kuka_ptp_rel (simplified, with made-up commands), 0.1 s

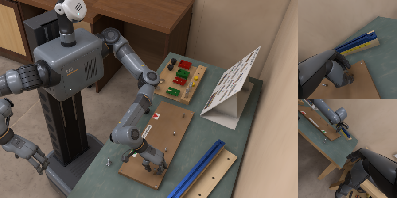R joints -49 63 69 139 103 -77 -9, 339 -420 183, 0 0 -100, 91 42 0, 96, tips 17 -13 122, 29 106 123, 6 107 125, -18 107 121. L joints 70 15 -71 77 31 -97 101, 644 -51 35, 5 5 -100, -86 -50 -7, 24, tips 17 -26 123, 25 -67 125, 6 -67 124, -13 -40 66. Torso joints 626. Camera 1068 -648 1179, -45 55 -70, 74 67 6

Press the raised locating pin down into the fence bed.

L: PTP_REL {A1 0.11, A2 0.03, A3 0.15, A4 0.10, A5 0.06, A6 -0.17, A7 -0.09}
L: GRIP(24.7)
